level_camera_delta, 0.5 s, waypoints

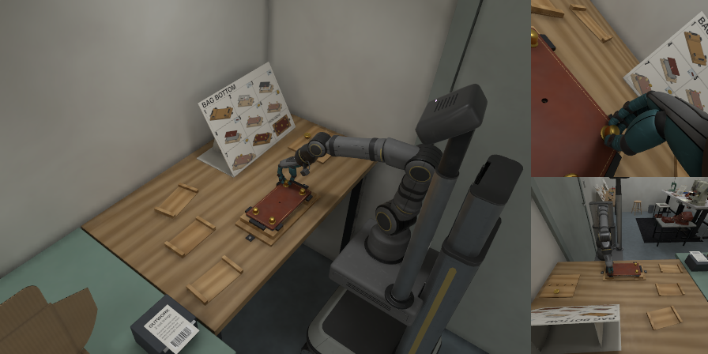R 84 948 1089, 1 100 -1, -85 1 53, 10, tips 13 28 105, 20 51 105, 5 50 106. Base. Camera 1006, 1 65 76, 100 -1 0

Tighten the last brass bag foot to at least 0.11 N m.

R498498500501642500490t502515495i498493498m500493497 B500500500
